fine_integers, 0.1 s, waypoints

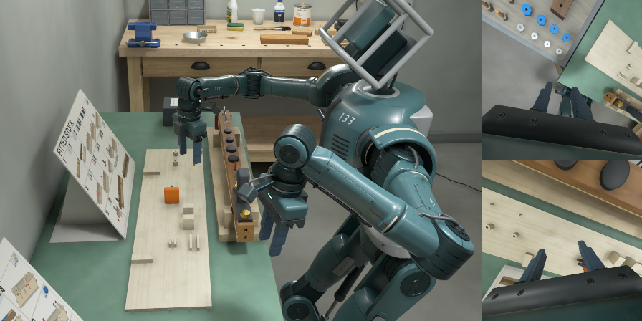R 493 -221 970, -1 -1 -100, -55 84 0, 63. L 358 419 1113, 14 -7 -99, 28 -96 10, 36. Base. Camera 523 1261 1733, -11 -88 -47, -99 11 3
49272,-22095,96987,8911,-30045,87,6260,35818,41885,111340,30176,4383,1961,3595,0,0,0

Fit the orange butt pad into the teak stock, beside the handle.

52212,-16248,95535,16531,-26694,43,6260,35784,41872,111323,30171,4291,1938,3595,-47,8,4
